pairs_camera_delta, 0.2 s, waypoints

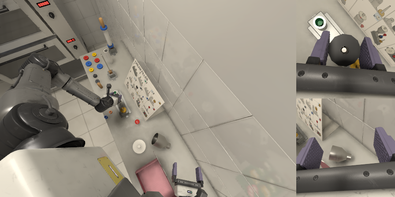R 174 318 537, 16 -73 66, 98 16 -6, 94. L -235 -17 876, 23 -33 92, 94 31 -12, 53. Base. Head 45 69. Camera 1010, 0 -36 -93

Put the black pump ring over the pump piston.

R: position x=+0 y=+0 z=+0 | L: position x=+0 y=+2 z=+3 grip=-10 | base forward=+0 left=+0 turn_left=+0.0 | head pan=-0.1 tilt=+0.0
